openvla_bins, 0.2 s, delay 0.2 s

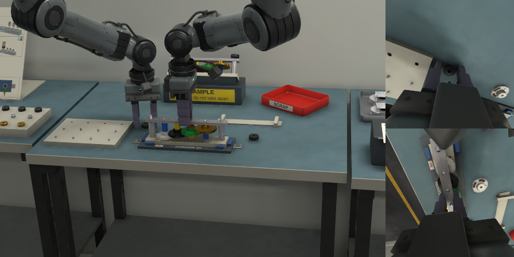R -18 -24 1643, 5 92 39, 21 -39 90, 17. L -130 -16 1782, 5 92 39, 100 -5 -1, 37. Base. Camera 693, -4 -92 -39

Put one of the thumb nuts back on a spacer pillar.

128 128 128 128 128 128 0 128 128 128 128 128 128 38 128 128 128
